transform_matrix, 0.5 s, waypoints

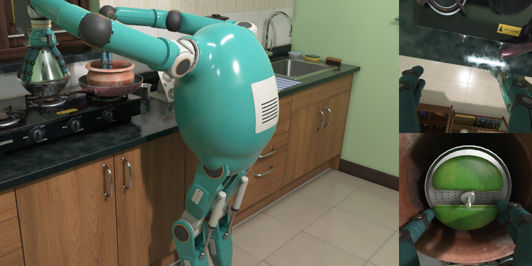R 488 127 217, 6 8 -99, -82 58 -1, 98, tips 0 -59 145, 12 55 147, -12 57 147. L 353 509 298, 0 0 -100, 0 -100 0, 126, tips 0 75 145, 12 -74 147, -12 -74 147. Base. Camera -912 1399 661, 54 -76 -36, -81 -59 3
right matrix: -0.576 -0.815 0.064 0.488 -0.811 0.579 0.078 0.127 -0.101 -0.007 -0.995 0.217; gripper: 0.098; thumb: 0.000 -0.059 0.145; index: 0.012 0.055 0.147; middle: -0.012 0.057 0.147
left matrix: 1.000 -0.001 0.004 0.353 -0.001 -1.000 -0.001 0.509 0.004 0.001 -1.000 0.298; gripper: 0.126; thumb: 0.000 0.075 0.145; index: 0.012 -0.074 0.147; middle: -0.012 -0.074 0.147
base: 0.000 0.000 0.000

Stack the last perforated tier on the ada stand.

right matrix: -0.609 -0.793 -0.003 0.471 -0.793 0.609 -0.002 0.112 0.003 0.001 -1.000 0.278; gripper: 0.106; thumb: 0.000 -0.062 0.145; index: 0.012 0.061 0.147; middle: -0.012 0.061 0.147
